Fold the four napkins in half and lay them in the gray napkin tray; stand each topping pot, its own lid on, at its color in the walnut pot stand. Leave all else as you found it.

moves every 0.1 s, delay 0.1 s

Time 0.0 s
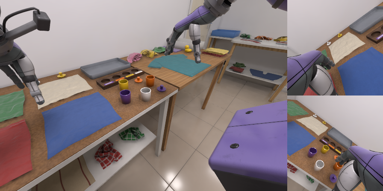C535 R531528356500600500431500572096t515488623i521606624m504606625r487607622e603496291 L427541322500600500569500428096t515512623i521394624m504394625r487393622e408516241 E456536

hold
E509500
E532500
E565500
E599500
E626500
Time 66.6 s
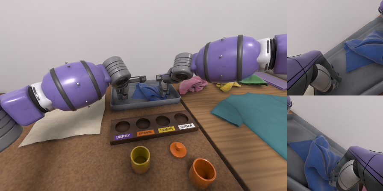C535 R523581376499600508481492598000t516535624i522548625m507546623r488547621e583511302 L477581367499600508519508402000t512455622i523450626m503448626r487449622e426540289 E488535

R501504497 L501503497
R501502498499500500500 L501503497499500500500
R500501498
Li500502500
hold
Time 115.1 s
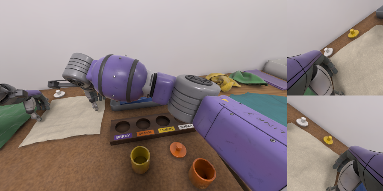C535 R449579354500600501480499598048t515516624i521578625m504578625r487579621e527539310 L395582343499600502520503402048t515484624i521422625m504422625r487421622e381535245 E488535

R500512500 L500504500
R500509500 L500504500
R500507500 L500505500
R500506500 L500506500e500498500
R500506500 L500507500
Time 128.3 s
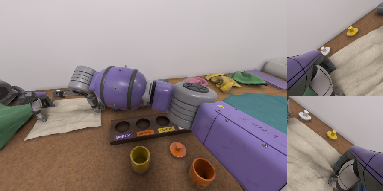C535 R448587354500600500480500598011t518536623i521563625m504563625r487565621e527544310 L396586347500600500520500402048t516487624i521424625m504424625r487426622e383537250 E488535

Lt502486500i500509500m500508500r500505500
hold
hold
hold
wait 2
Rt497501501i500497501m500496501r500495500 Lt499491498i500506500m500505500r500505500
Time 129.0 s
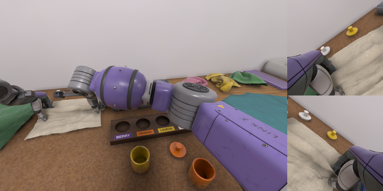C535 R448587354500600500480499598012t518536623i521563625m504563625r487565621e527544310 L396586346500600499520499402034t516483626i521434626m504434625r487434622e383537250 E488535

hold
R501504501i500496500m500496500r500495500 L499504502i500507500m500505500r500505500
Rt498504500i500494500m500494500r500495500 L500504500t499498500i500507500m500505500r500505500
Ri500494500m500499500r500495500 Li500507499m500505500r500505500
Rt498505500i500494500r500495500 Li500503499m500505500r500505500
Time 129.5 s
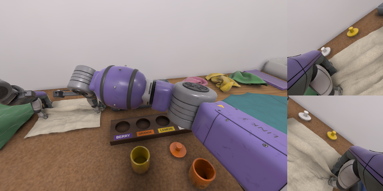C535 R448586354500600500480499598007t517537625i521559626m504559626r487558622e527543310 L396586347500600501520501402019t515475624i521439627m504441625r487441622e383537250 E488535

Rt499505500i500497499r500495500 Lm500505500r500506500
Rt499505500r500495500 Lm500505500r500506500
Rt499507500r500495500 Lm500506499r500506500
Rt500508497i499494498m500497499r500498500 Lm500506499r500506500
Rt502522490i499485495m500492497 Lm500505500
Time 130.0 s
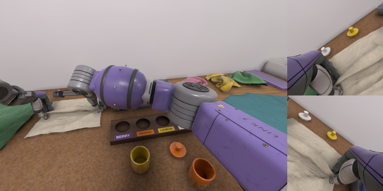C535 R448586354500600500480500598002t515542626i521557626m504560626r487550622e527543310 L396586347500600501520501402015t515475625i522439626m504449625r487450622e383537250 E488535

Rt504537481i498475490m500487495r500498500 Lt501489498i499508498m500501499r500501500
Rt505540478i498473488m501487495 Lt502473492i499516494m500504497
Rm501488495 Lt504462484i498523490m501508495
Lt504467483i498520490m501509495r500501500
Ri498473487 Li497517492
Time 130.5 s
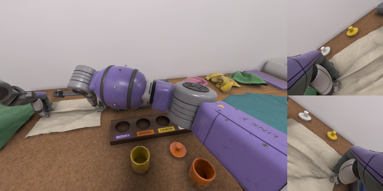C535 R448586354500600500480500598000t515544625i521556627m504556625r487548622e527543310 L396587347500600501520501402000t517463623i525449623m506451624r487452622e383537250 E488535

Lm498511494
Li497518492
Lt504468484i499519491m498511495
Lm499512494
Lt504467483i499520490
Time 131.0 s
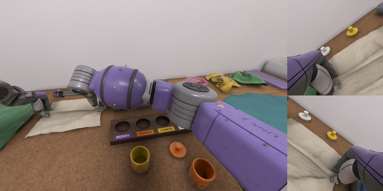C535 R448586354500600500480499598000t515544625i521556627m504556625r487548622e527543310 L396587347500600500520500402000t516462623i521449624m505453625r487453622e383537250 E488535

Lt504466483m500512494
Lt504466482
Li498521490
Lt504465482
hold
Lt504464481i498522489
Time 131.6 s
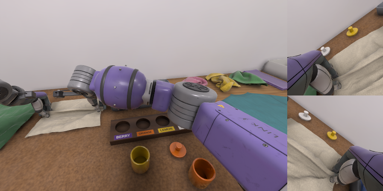C535 R448586354500600500480499598000t515544625i522556627m504556625r487548622e527543310 L396587347500600500520500402000t516462623i521450625m504455624r487453622e383537250 E488535

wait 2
R501502501 L500500500
R501498501 L500496500
R500492500 L500490500
R500486500e500489501 L500485499
R500481500501500500500 L500481499
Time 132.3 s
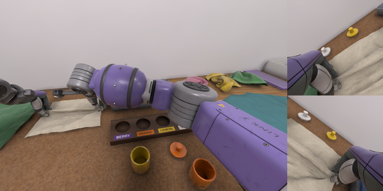C535 R448585353500600500480500598000t514545624i522556627m504556625r487548622e527543310 L396585346500600500520500402000t516462624i521450625m504455625r487453622e383536249 E488535

R500478501 L500478499501500500500t504464481
R500476501t506537478 L501476499e499489499
R500475500501500500500 L501475499501500500500
R500474501 L501475499501500501500
R500475501502500500500 L501475499502500501500t504464480
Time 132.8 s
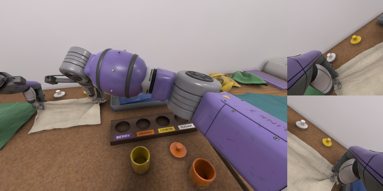C535 R448573354500600501480499598000t514546624i522555627m504556625r487548622e527536311 L396573346500600501520501402000t516462624i521450625m504455625r487453622e382532249 E488535

R500475501 L501475499
R500477501502500501500 L501476499502500500500
R501480502502500501500 L502480500502501500500
R502482503503500500500e503488500 L502481501502500500500
R505483505503500500500 L506484502502500501500
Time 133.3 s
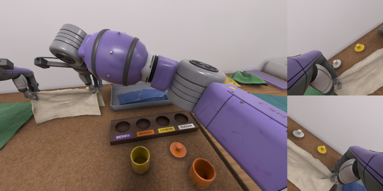C535 R448561355499600505480495598000t514546624i522555626m504556625r487548622e526530311 L397560346499600505520505402000t516462624i521450625m504455625r487453622e382528248 E488535

R509484506503500501500 L509485504503500501500
R513486507502500501500 L513486506503500501500
R515487509502500501500 L515486508503500500500
R517489510502500500500 L517489509503500500500e505492509
R517491509503500500500 L518491509e506492510
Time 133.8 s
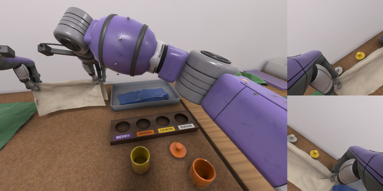C535 R454552358498600510480490598000t514546624i522555626m504556625r487548622e531526312 L402552348498599510520510403000t516462624i521450625m504455625r487453622e384526251 E488535

R516493508 L516492508502500501500
R514495508502500500500 L514495508
R511497506 L511497506502500500500
R508498504 L508498504
R504499502
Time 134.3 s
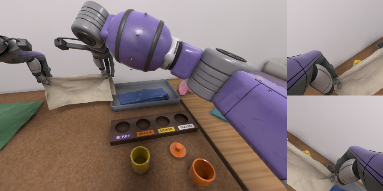C535 R461549363498599513480487597000t514546624i522555626m504556625r487548622e538526313 L410549353497599513520514403000t516462624i521450625m504455625r487453622e386524256 E488535

hold
hold
hold
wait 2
R503500502501500501500 L504500502
R507500504 L508500504501500500500
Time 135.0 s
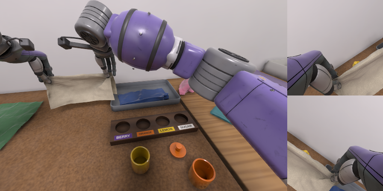C535 R463549363498599513480486597000t514546624i522555626m504556625r487548622e539526313 L411549353497599514520514403000t516462624i521450625m504455625r487453622e387524256 E488535

R512500507502500500500 L512499507502500501500
R515499509502500500500 L515499509502500501500
R520499511503500501500 L519499511503500501500
R523499512503500501500e522501501 L523500512504500500500
R526500515504500501500e526501500 L527500515504501501500
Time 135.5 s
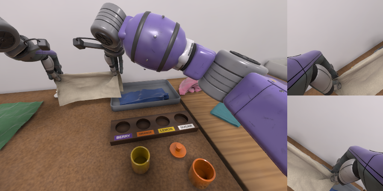C535 R470549368496598518480482596000t514546624i522555626m504556625r487548622e545527314 L419548358496598518520518404000t516462624i521450625m504455625r487453622e390524261 E488535

R528499516504500501500 L528499516504501501500e513497516
R529500517504500501500 L529499517505500501500
R529500517505500501500 L529499517505500501500
R528500517505500501500 L528501517504500501500
R528500517505501501500 L528500517505500501500
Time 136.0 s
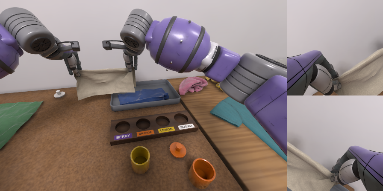C535 R486548377495596526481474595000t514546624i522555626m504556625r487548622e559528313 L434548367495597525519526405000t516462624i521450625m504455625r487453622e397524270 E488535

R527500517505501501500 L527500517505500501500
R527500517505500501500 L527501517505500501500e519499516
R528502517505500501500 L528502517505500501500e520499516
R528503517505500501500e520504494 L527502517506501501500e518502514
R526503517505500501500e518503494 L526503517506501501500
